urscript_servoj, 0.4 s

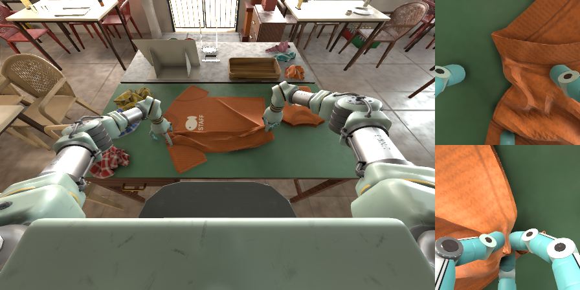R joints 75 29 -103 55 -115 79 -23, 605 -284 871, 0 -4 -100, -87 -50 2, 3, tips 0 -11 144, 8 4 144, -8 4 143. L joints 61 31 -84 54 -131 83 -19, 578 301 816, -1 3 -100, 93 -36 -2, 99, tips 0 57 147, 50 -29 147, -50 -29 146. Torso joints 493. Base. Head 0 58. Camera 96 0 1513, 53 0 -85, 0 -100 0
servoj([1.3032, 0.4999, -1.7902, 0.9621, -2.0076, 1.3789, -0.4049]) # right
rq_move(249) # right
set_thumb([0.000, -0.011, 0.144]) # right
set_index([0.008, 0.004, 0.144]) # right
set_middle([-0.008, 0.004, 0.143]) # right
servoj([1.0711, 0.5352, -1.4615, 0.9462, -2.2804, 1.4435, -0.3339]) # left
rq_move(77) # left
set_thumb([0.000, 0.057, 0.147]) # left
set_index([0.050, -0.029, 0.147]) # left
set_middle([-0.050, -0.029, 0.146]) # left
set_torso([0.493])
set_base([0.000, 0.000, 0.0000])
set_head([-0.0005, 1.0124])

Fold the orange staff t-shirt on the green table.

servoj([1.3038, 0.4982, -1.7902, 0.9585, -2.0065, 1.3804, -0.4075]) # right
rq_move(208) # right
set_thumb([0.000, 0.013, 0.128]) # right
set_index([-0.022, -0.013, 0.116]) # right
set_middle([0.022, -0.013, 0.116]) # right
servoj([1.0691, 0.5271, -1.4650, 0.9407, -2.2852, 1.4418, -0.3287]) # left
rq_move(143) # left
set_thumb([0.000, 0.036, 0.144]) # left
set_index([0.026, -0.015, 0.143]) # left
set_middle([-0.025, -0.015, 0.143]) # left
set_base([0.000, 0.000, -0.0001])
set_head([-0.0033, 1.0099])
